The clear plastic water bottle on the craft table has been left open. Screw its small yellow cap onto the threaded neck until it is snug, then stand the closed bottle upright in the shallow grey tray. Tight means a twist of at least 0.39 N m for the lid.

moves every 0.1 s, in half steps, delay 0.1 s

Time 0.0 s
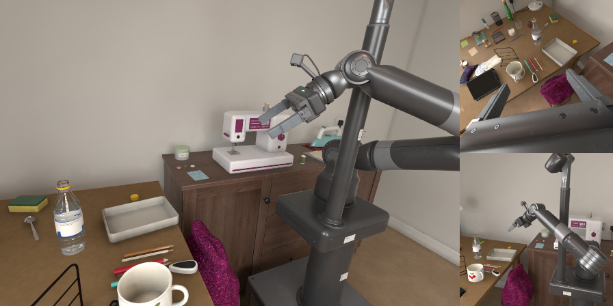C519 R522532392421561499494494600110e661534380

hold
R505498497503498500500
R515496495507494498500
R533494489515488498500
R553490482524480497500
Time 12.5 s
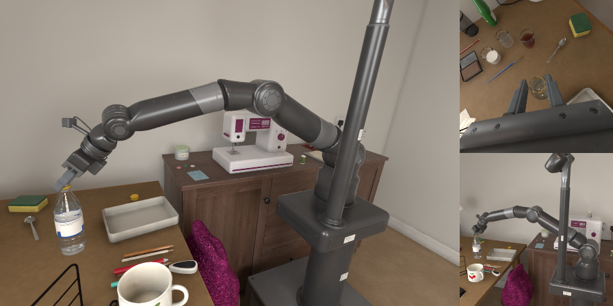C519 R394581394434575494491500600030e526519433

hold
hold
R500498500500500500495
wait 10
R503490500
R507482501
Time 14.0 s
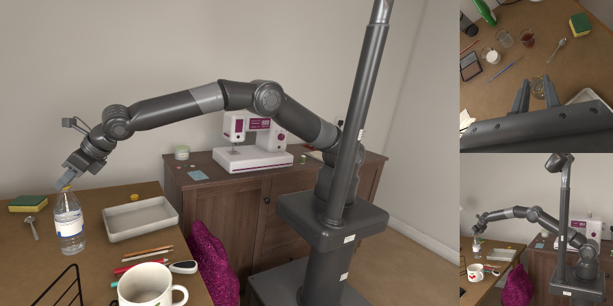C519 R394581394434575494491500600026e526519433

R511466502
R517454505
R526444507e531452501
R539448510
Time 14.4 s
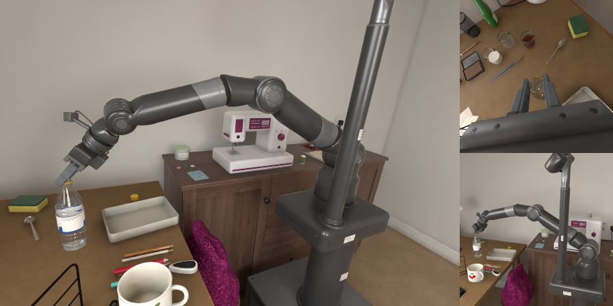C519 R396576394434575493491500600026e528515433

R556458512
R572472518
R588486521500498500500
R596494524
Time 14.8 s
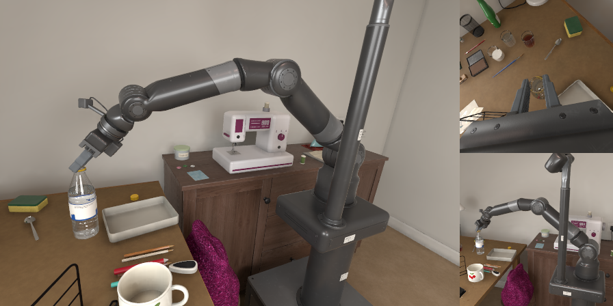C519 R406568396434574493491500600026e537501435

R602498523
R601500525
R601500525500498500500
R599502523
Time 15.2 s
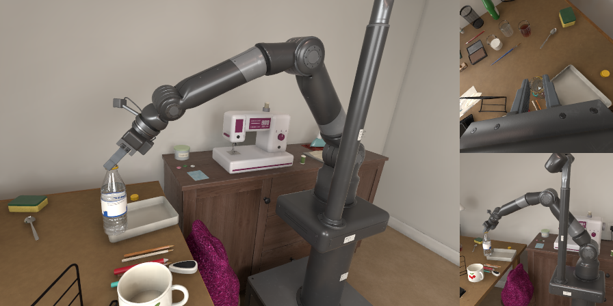C519 R426567401433574493490500599026e553486438

R592500522e571456507
R578500518e563466504
R555498514501498498500e544476504
R535498509e527486505
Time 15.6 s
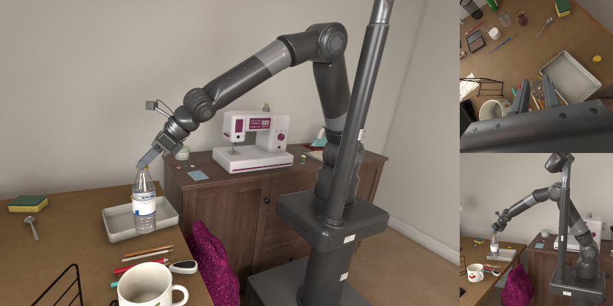C519 R444568405433574492489500599026e567477440

R517498505e513494503
Re504498501
hold
hold
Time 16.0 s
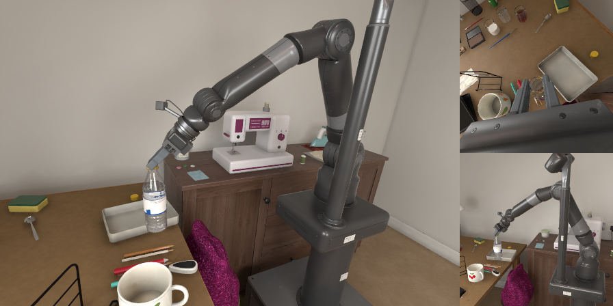C519 R449568406434575492488500599026e571475441

hold
R500504500
R500512500
R502524501
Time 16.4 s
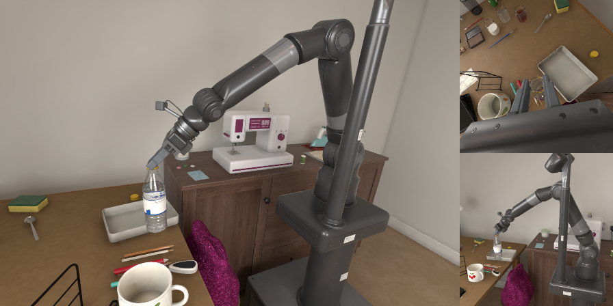C519 R448568406434575492488500599026e570475440

R502532501
R500538500
R500538500
R500532500
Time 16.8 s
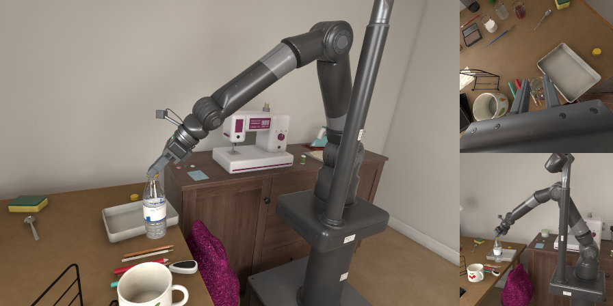C519 R448575406434575492488500599026e568477438

R502524501
R500514500
R500508503500500500531
R500504500
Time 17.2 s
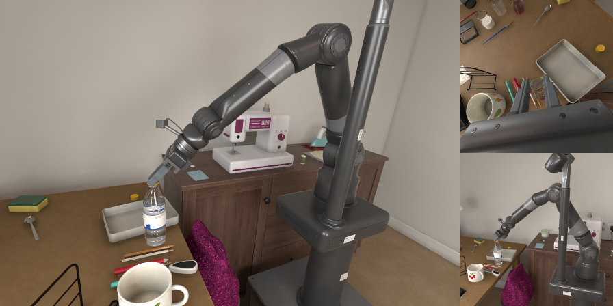C519 R448580407434575492488500599026e566479435

hold
hold
hold
hold
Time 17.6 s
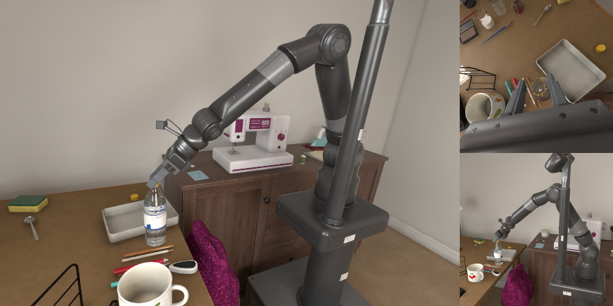C519 R448581407434575492488500599045e566479435

hold
hold
hold
hold
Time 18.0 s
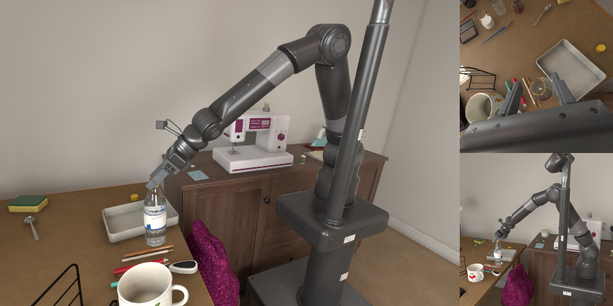C519 R448581407434575492488500599057e566479435

hold
R503492500
R504484501
R510468504
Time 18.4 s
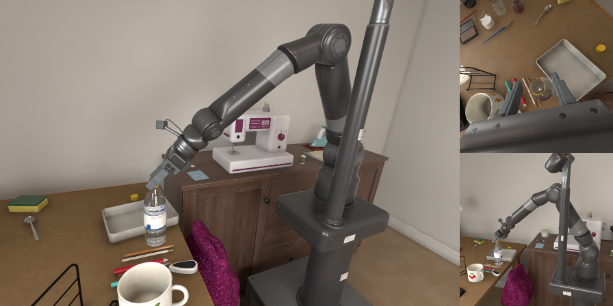C519 R448581407434575492488500599057e566479435

R513458506
R512452513497502500500
R504456525496504499500
R494470546491506498500
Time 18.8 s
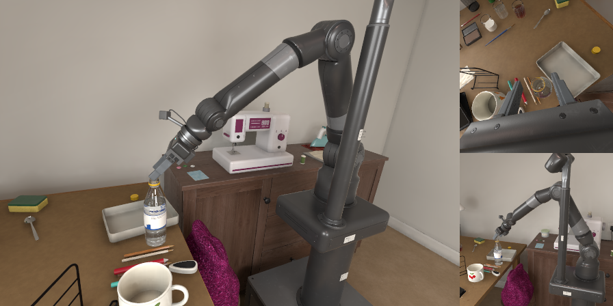C519 R451573408434574491488501599057e570475440

R481486561488508495503
R470508580486512495500
R459524589483514495500
R454534598484516497500
